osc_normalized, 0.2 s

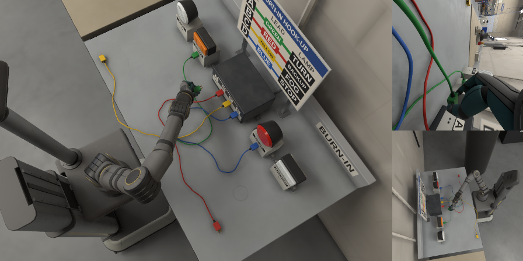R 515 146 68, 70 -1 -72, 1 100 0, 9, tips 12 24 104, 13 53 105, 6 38 53. Base. Camera 241 -357 1255, 15 28 -95, 87 -49 0

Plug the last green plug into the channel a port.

[0.028, 0.009, -0.031, -0.001, -0.006, 0.008, 1.00, 0.000, 0.000, 0.000, 0.000, 0.000, 0.000, 0.000, 0.000, 0.000, 0.000, 0.000, 0.000]
